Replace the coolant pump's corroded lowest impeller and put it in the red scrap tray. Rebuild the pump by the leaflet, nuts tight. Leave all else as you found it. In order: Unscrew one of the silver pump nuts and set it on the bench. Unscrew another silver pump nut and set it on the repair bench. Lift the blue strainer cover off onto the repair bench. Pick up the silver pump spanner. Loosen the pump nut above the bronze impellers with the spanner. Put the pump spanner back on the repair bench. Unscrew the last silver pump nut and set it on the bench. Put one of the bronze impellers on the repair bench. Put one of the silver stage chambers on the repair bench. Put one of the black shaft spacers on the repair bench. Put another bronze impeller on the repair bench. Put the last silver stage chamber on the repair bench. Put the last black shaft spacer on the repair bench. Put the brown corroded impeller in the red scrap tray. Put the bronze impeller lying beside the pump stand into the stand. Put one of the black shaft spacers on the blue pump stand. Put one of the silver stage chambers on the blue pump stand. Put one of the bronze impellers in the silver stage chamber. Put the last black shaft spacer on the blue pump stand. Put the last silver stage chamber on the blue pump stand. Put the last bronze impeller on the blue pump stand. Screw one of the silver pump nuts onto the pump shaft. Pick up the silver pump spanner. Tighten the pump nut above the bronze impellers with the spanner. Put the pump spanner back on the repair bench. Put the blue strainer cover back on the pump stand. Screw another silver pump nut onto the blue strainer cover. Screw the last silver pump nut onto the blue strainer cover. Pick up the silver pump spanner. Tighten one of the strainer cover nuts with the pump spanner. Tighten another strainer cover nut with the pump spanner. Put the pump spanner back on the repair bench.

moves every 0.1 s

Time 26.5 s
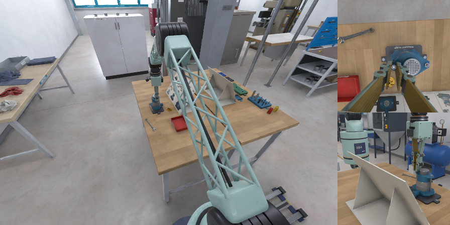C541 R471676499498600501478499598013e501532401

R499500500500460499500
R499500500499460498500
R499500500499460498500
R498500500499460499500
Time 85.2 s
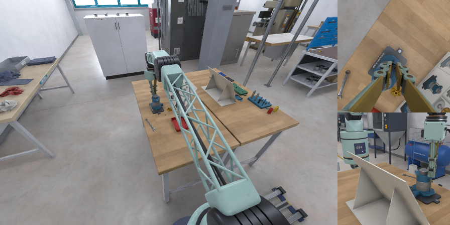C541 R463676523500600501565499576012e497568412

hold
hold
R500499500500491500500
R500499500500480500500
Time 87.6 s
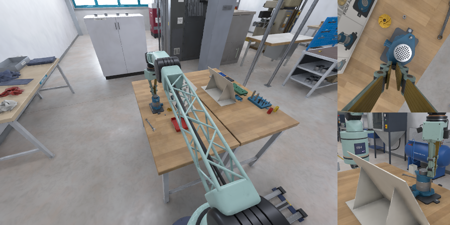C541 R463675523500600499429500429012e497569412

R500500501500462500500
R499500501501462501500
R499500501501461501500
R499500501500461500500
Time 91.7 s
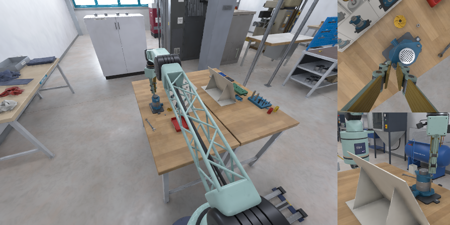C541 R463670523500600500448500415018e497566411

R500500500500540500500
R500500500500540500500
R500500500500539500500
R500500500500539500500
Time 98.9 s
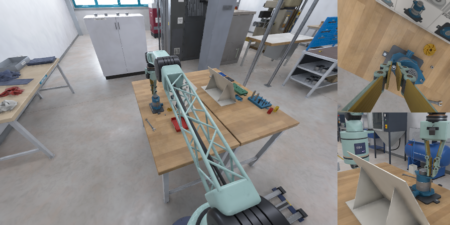C541 R463675523500600500564500423012e497568412

R500485500
R497480495500504500500
R495484488500509500500
R490489477499517499500
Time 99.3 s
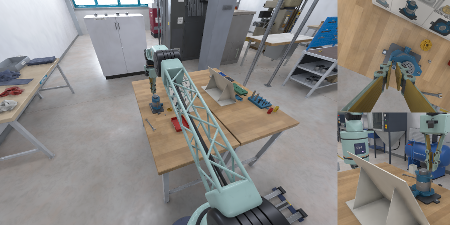C541 R462668519500600501556501417012e497560410

R485493466499525500500
R481499459500530500500
R481505456500532499500
R482516458498531500500
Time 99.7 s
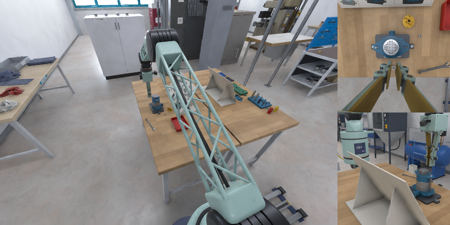C541 R453669502500600502512502401012e492538400

R484527462498528500500
R487535471498523500500
R489542477498518500500
R493547484499512500500
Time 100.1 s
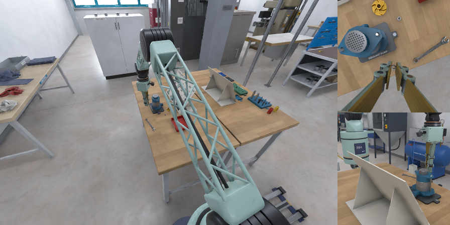C541 R448686489501600500480500402012e486536397

R495548489500508501500
R497544493500505501500
R499540497
R499530499501501501500
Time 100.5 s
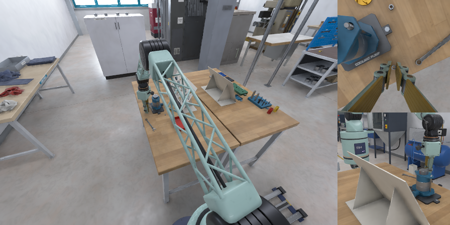C541 R447704487501600499474499404012e483547401

R500519500
R500508500
hold
hold
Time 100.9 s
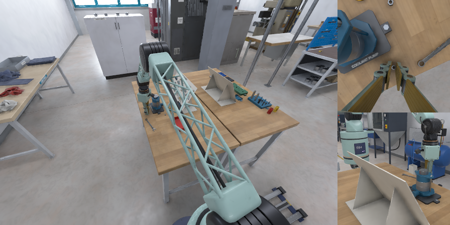C541 R447708487500600500473500404012e483550402

hold
R500501500500500500510
hold
hold
hold
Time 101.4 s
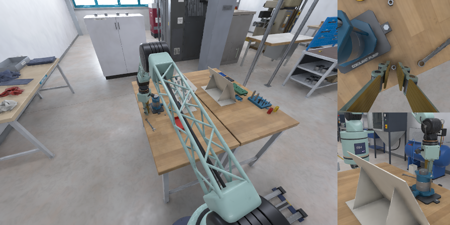C541 R447708487500600500473500404022e483550401

hold
R500495499
R500485499
R500470500
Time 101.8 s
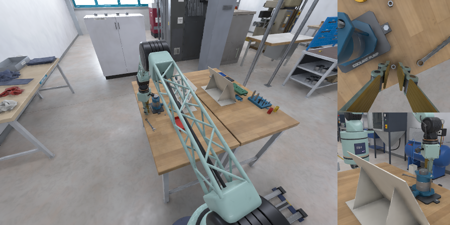C541 R447705486500600500473500404023e483547401

R500459500
R500452500
R500451501
R502454503499503499500
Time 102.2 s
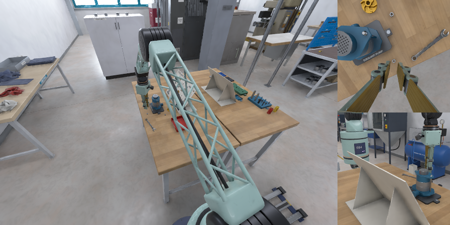C541 R447685487499600501473501404023e485534396

R505458506499507499500
R511464514498515500500
R519472523498525500540
R525482530499532500540
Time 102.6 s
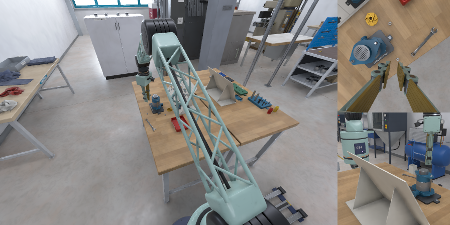C541 R452669492500600500452500412023e490529395

R527489532499536500540
R527496533500537500536
R527502532500536500500
R521503525501528500500
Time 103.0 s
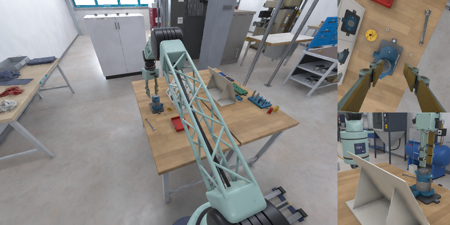C541 R463666506500600499413499450066e497538402

R515504517501518499500
R507503509501510499500
R502502504
R501500501
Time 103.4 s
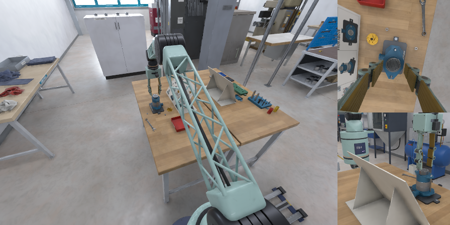C541 R467667511500600499406500467066e499543405

hold
hold
R500507500
R501516501
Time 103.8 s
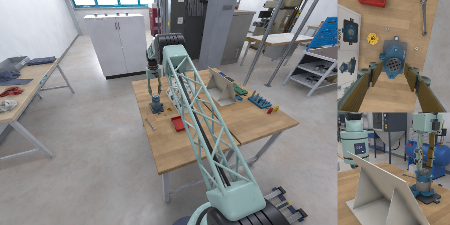C541 R467668511500600500406500466066e499543405

R501520501
R501516500
R500509500
hold
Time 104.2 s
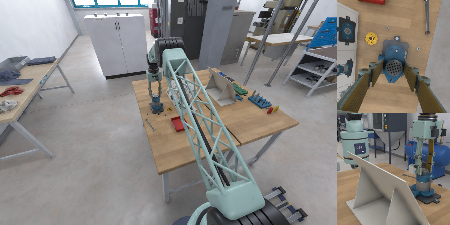C541 R468675511500600500406500466066e499547406

hold
R500499500500500500476
R500500500
hold
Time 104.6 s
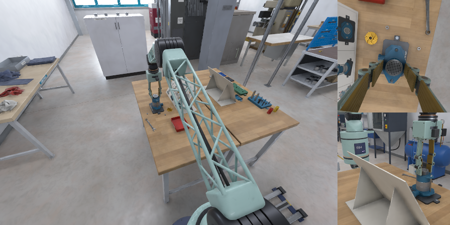C541 R468675511500600500406500466062e499547406

hold
hold
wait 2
R500500500500500500490
hold
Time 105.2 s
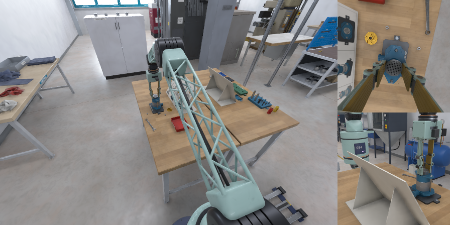C541 R467675511500600500406500466049e499547406

hold
hold
hold
R500490500
R500479500
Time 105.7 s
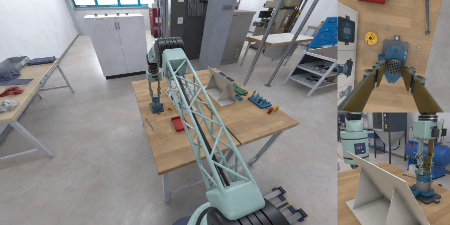C541 R467674511500600500406500466048e499546405

R501470499
R501471498
R503477491
R507483481
